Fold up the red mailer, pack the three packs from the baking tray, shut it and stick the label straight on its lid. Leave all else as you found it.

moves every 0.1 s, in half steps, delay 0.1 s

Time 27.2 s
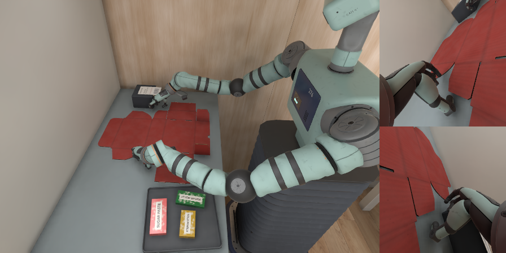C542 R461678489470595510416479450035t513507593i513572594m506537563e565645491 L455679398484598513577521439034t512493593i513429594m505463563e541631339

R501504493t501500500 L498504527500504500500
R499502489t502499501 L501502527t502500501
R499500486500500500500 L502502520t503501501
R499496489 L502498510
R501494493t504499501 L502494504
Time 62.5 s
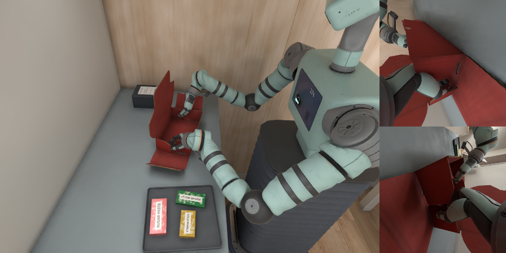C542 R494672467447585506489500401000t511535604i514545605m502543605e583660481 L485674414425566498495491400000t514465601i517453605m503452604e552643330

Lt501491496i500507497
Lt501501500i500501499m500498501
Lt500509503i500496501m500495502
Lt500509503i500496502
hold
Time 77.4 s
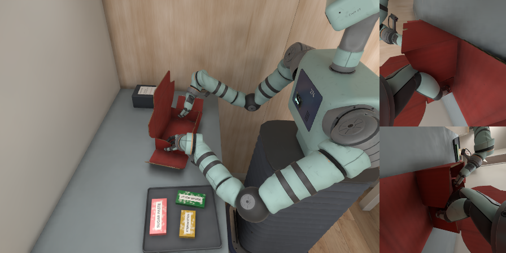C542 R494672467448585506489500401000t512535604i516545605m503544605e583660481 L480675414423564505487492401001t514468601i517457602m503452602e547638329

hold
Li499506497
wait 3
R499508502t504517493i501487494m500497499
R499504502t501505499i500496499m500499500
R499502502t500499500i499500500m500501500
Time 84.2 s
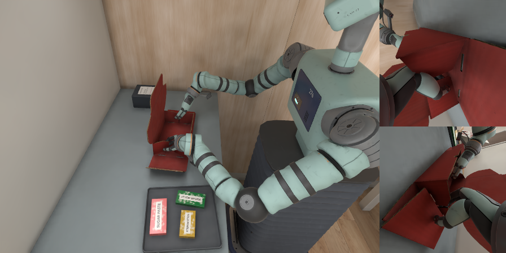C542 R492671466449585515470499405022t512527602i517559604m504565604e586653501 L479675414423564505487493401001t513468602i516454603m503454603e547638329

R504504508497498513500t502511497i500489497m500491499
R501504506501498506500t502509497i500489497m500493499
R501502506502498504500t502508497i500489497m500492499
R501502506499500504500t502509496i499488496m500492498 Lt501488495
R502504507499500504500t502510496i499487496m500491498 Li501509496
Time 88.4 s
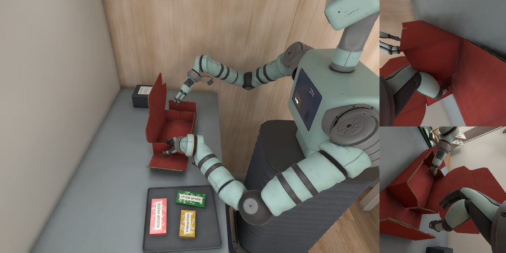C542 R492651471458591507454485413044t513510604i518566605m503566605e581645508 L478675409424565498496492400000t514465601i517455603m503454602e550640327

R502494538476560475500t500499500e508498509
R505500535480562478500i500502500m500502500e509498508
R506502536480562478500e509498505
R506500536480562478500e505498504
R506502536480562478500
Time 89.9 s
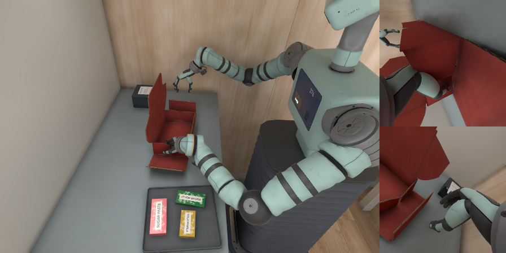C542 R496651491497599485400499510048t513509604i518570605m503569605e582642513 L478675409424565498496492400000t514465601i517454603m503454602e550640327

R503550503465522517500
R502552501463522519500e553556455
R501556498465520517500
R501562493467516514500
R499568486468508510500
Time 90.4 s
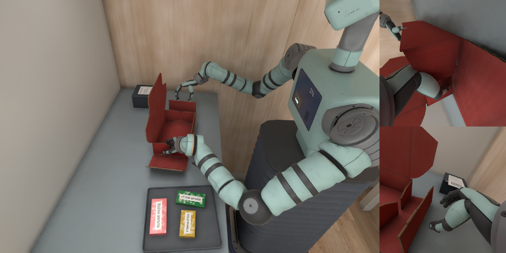C542 R496666491477587456405490530049t513509604i518570605m503570605e596655503 L478675409424565498496492400000t514465601i517454603m503454602e550640327

R497568482472504505500
R495542478482502503500
R495512475492500501500
R497490479500500500500
R497478482507500498500
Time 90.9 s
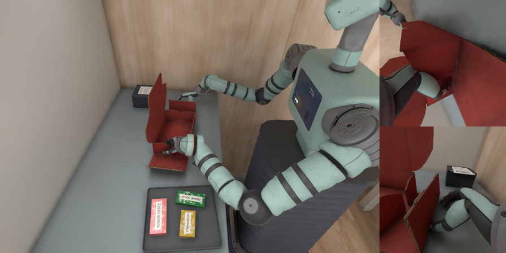C542 R495677486473577442406492534049t512509604i518570605m503570605e600660496 L478675409424565498496492400000t514465601i517454603m503454602e550640327

R497472482513500497500
R495472481518500497500
R495474478521500497500t505498501
R495476478521500497500t507498501e483502489
R494484482514500499500
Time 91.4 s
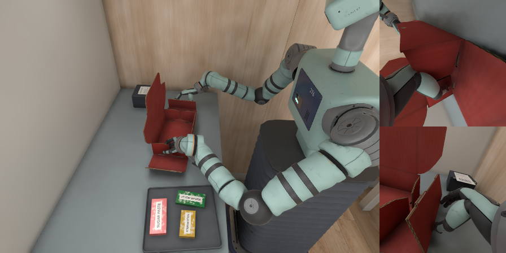C542 R495670482474585454406489532048t508509604i517570605m503570605e598660496 L478675409424564498496492400000t514466601i517454603m503454602e550640327

Rt509498500 Li500508496
Rt510498500
Rt510498500
R496496492503500500500t511499500
R497486479517500498500
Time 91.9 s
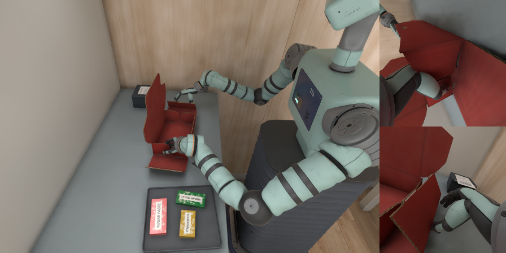C542 R495669481475587457406488531050t513508604i518570605m503570605e597660495 L478675409424564498496492400000t514465601i517455603m503454602e550640327

R500478469531498503500t505497500i500503500m500503500
R500478469530492517500t503494500i500505500m500505500
R501482474521482528500t502493500
R500486479516478534500t501494500
R501488480516476537500t500496500
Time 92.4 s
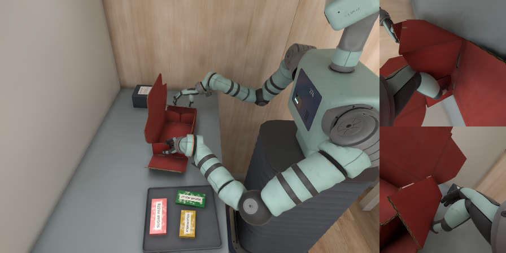C542 R494665476465590474407469519059t518503604i517574605m503574605e598661494 L478675409424565498496492400000t514465601i517454603m503454602e550640327

R501488480516476537500t496500500
R500488479516476534500t495499500i501503500m500503500
R496488476514470527500i500504500m500504500
R495490478512466517500t498499500i500503500
R495494488506478508500
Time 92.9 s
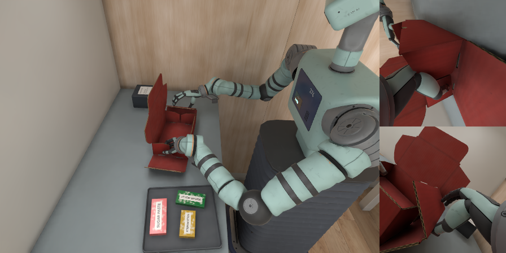C542 R494662470445580474420442490066t512500604i518578605m503578605e605658502 L478675409424565498496492400000t514465601i517454603m503454602e550640327

hold
Rt501500501
hold
Rt502501501
Rt502502500
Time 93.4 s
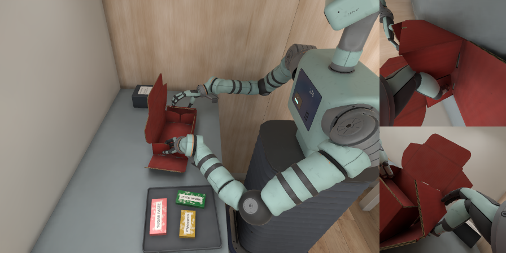C542 R493661470446579472422440484068t511498605i518578605m503579605e603654508 L478675409424565498496492400000t514465601i517454603m503454602e550640327

Rt501503500i500498500m500499500
Rt501508501i500495501m500497500
Rt501501500i500501500m501500500e503520471
Ri500502500m500501500e504540439
Re501546420
R498498496e496544411
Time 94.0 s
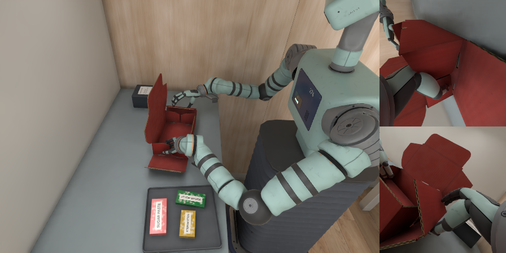C542 R493661470446579471422440484065t512500605i518578606m504578605e604658502 L478675409424565498496492400000t514465601i517454603m503454602e550640327

Re490538403
Rt502500500e485530396
Re481522401
Re486510439
hold
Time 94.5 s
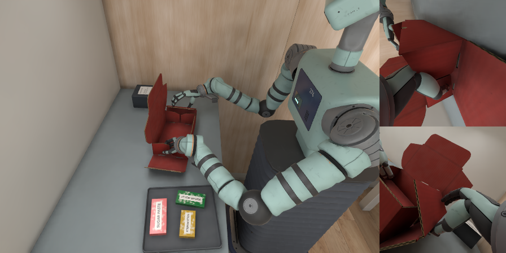C542 R493661470446579471422440484067t512499604i518579605m503579605e601667477 L478675409424565498496492400000t514465601i517454603m503454602e550640327

hold
Rt502501500
hold
hold
R496494486504482501500e493490549
R492490475510462501500t502500500e481478586
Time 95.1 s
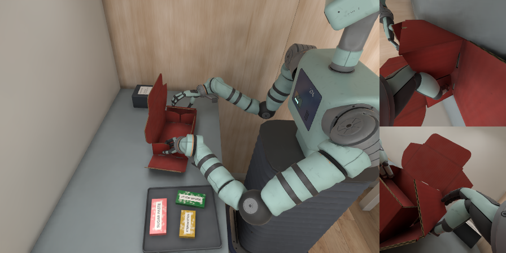C542 R493661470446579472422440484066t512500604i518579605m503579605e601667475 L478675409424565498496492400000t514465601i517454603m503454602e550640327

R492490475512456502500
R489490475512456502500t501502500i500498500m500497500
R487494471515460494500t500502501i500496500m500496500
R484498469522464487500t499504501i501500500m501500500
R484502469524466484500t500513501i500495501m500498500
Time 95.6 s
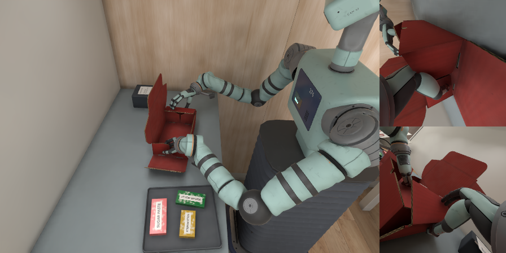C542 R491660463459583463434444449066t513498604i517577605m503577605e591659493 L478675409424565498496492400000t514465601i517454603m503454602e550640327

R486502473524470484500t501523500i500490501m500496500
R492500485515482489500t501528498i499485500m500493500
hold
R501496496501500498500t502516497i500490498m500491499
Rt503511498i500493498m500490499
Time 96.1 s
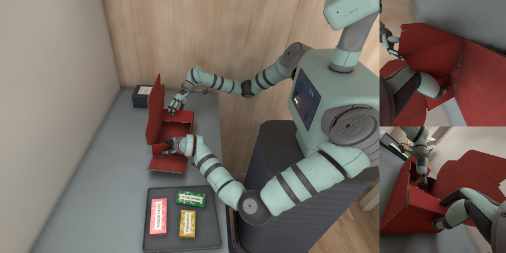C542 R489661459475592470442461428039t511517605i517565606m504571605e580651498 L478675409424565498496492400000t514465601i517454603m503454602e550640327

Rt503508499i500495499
Rt503504499i500501500m500496500
Rt504503499m500499500
R499498494502498501500t503502499
R496502492513492503500t501502500i500499500
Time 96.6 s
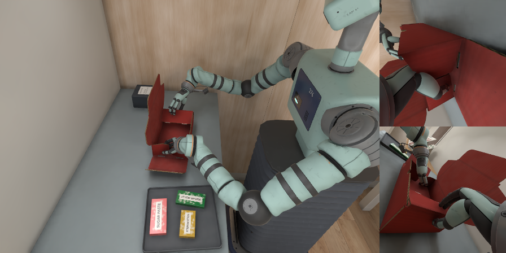C542 R489661458476592470442462428033t511517604i517561605m504564605e579651499 L478675409424565498496492400000t514465601i517454603m503454602e550640327

R495504488526488503500t500501500m500501500
R492504485531484503500t500501500i500499500m500502500e473484495
R492504485533484504500t500501500i500501500m500503500
R492504485533484504500t500501500i500503500m500504500
R493506486533482504500t500504500i500501500m501500500
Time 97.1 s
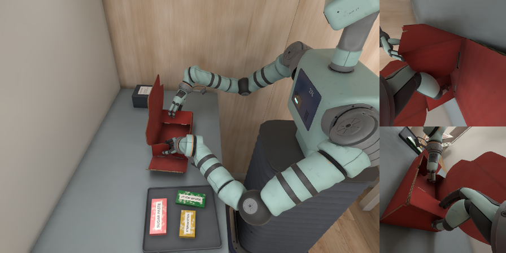C542 R488663457475596489452478415039t511512604i517560605m504566605e574648498 L478675409424565498496492400000t514465601i517454603m503454602e550640327

R492512491531482503500t502502500i500502500m500498500
R493516496530484504500t502505499i500499500m500499500
R492518501528484507500t502511499i500496500m499498500
R492520504522484511500t502517498i500491499m500497500
R492518506513486516500t502525495i500485497m500493499
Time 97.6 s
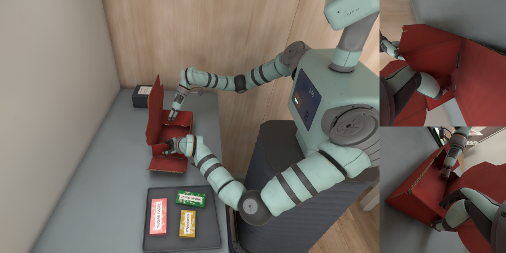C542 R486666457471595512467502405039t512513604i517561605m504566605e568644498 L478675409424565498496492400000t514465601i517454603m503454602e550640327

R492516506503486518500t502528492i500484495m500492498
R493516505498484522500
R496516505498486524500t503526491i499483494m500492498
R498520506494488529500
R498522506490490531500i499482494m500495499e544536487
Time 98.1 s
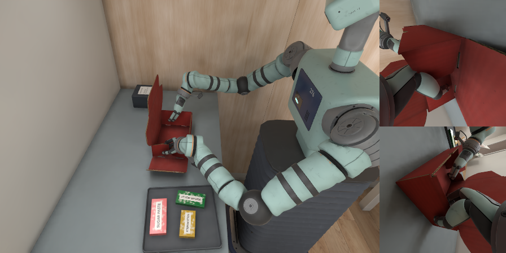C542 R484669459452587511480502402018t512524603i517554604m504557603e573647498 L478675409424565497496492400000t514465601i517454603m503454602e550640327

R499518504493494520500t504523491i500480493m500495499
R496516502497498510500t506524490i501483494
R494514501498498506500
R494512501499498504500
R496512499499498504500
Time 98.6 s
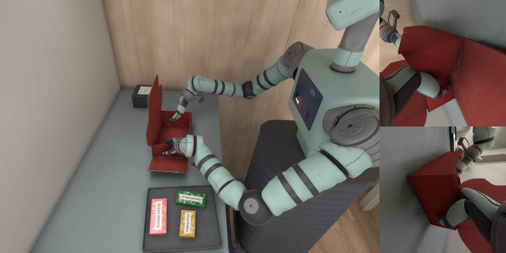C542 R484671460437578504486494401011t509528602i517552604m503553603e580652497 L478675409424565497496492400000t514465601i517454603m503454602e550640327

R496514499
R497514500497498503500
R497514500499498504500
R496516502
hold
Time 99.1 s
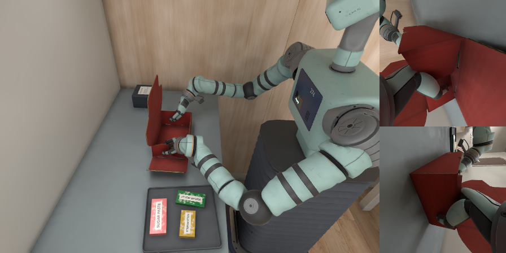C542 R484671460434575501488492401010t509530601i518552604m504553603e582653497 L478675409424565497496492400000t514465601i517454603m503454602e550640327

R494518501
R494520501
R497522500
R497524500501502498500t506519492
R496524499503502497500
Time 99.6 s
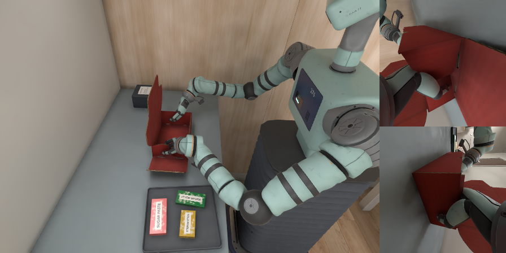C542 R484672460433574501488491401008t508531601i518551604m503552603e582653497 L478675409424565497496492400000t514465601i517454603m503454602e550640327

R496522499503502497500
R494522501
R496524499
R496524499503500500500
hold
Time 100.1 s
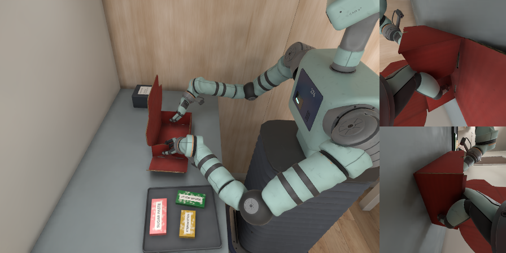C542 R484673460434575503487492401006t507531601i518549603m503551602e582654496 L478675408424565497496492400000t514465601i517454603m503454602e550640328

R494522501501500498500
hold
hold
L498508499t501492497i500507497
L498504499t500497499i500502499
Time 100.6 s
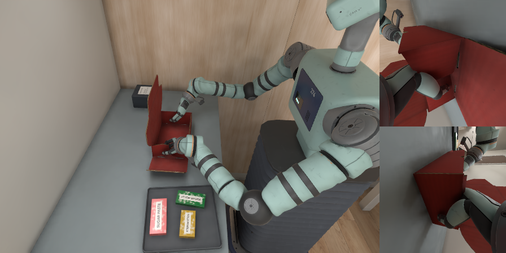C542 R484673460435575504486493401006t507531601i518549603m504551602e582654496 L478675408424565497496492400000t514465601i517454603m503454602e549640328

L500502500t500501500i500499500m500499500
L500500500t500501500i500499500m500498500
L500496500t500502500i500498500m500497500
R497520500 L498488499503500503500t499500500i500501500m500499500
Rt508518493 L504458493507498488500t499503500i500497500m500497500
